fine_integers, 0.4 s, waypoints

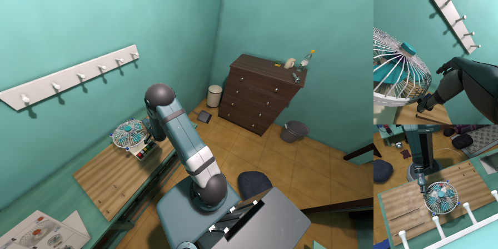R 652 71 959, 56 6 -82, 82 7 57, 66, tips 18 -10 124, 15 99 125, 6 44 74. Base. Camera 3 132 1666, 54 -35 -77, -54 -84 0
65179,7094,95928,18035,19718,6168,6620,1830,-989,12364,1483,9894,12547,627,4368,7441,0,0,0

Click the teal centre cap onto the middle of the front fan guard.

65613,7105,95887,17950,19670,6173,5047,748,552,12478,1490,9891,12550,629,4368,7450,-6,0,-2
